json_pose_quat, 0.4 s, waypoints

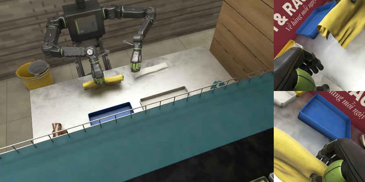R 584 -13 958, -2 7 -100, 100 -5 -2, 28, tips 16 26 124, 21 70 125, 4 68 125, -13 66 122, -28 66 109. L 524 240 930, 15 -8 -99, -85 49 -17, 33, tips 15 -23 124, 21 -71 125, 4 -71 125, -12 -71 121, -27 -73 110. Base. Camera 1706 -130 2164, -61 20 -77, 34 94 -2
{"right": {"position": [0.584, -0.013, 0.958], "rotation": [0.031, -0.724, -0.689, -0.016], "gripper": 0.028, "thumb": [0.016, 0.026, 0.124], "index": [0.021, 0.070, 0.125], "middle": [0.004, 0.068, 0.125], "ring": [-0.013, 0.066, 0.122], "little": [-0.028, 0.066, 0.109]}, "left": {"position": [0.524, 0.240, 0.930], "rotation": [0.043, -0.498, 0.863, -0.074], "gripper": 0.033, "thumb": [0.015, -0.023, 0.124], "index": [0.021, -0.071, 0.125], "middle": [0.004, -0.071, 0.125], "ring": [-0.012, -0.071, 0.121], "little": [-0.027, -0.073, 0.110]}, "base": [0.000, 0.000, 0.000]}

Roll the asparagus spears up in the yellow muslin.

{"right": {"position": [0.597, -0.013, 0.983], "rotation": [0.038, -0.720, -0.693, -0.025], "gripper": 0.013, "thumb": [0.016, 0.035, 0.122], "index": [0.021, 0.064, 0.124], "middle": [0.004, 0.066, 0.124], "ring": [-0.012, 0.063, 0.122], "little": [-0.028, 0.067, 0.109]}, "left": {"index": [0.021, -0.072, 0.126]}}
